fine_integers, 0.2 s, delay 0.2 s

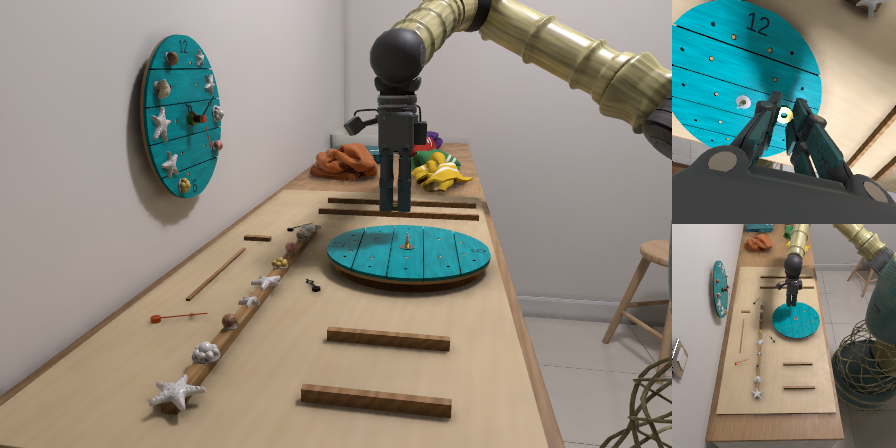R 620 -165 103, -1 0 -100, -20 -98 0, 17. Base. Camera 775 708 317, -6 -96 -28, -100 6 -1
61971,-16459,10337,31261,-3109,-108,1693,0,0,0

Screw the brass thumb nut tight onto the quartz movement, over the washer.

60724,-12802,10149,30282,8559,-105,926,-1,1,1
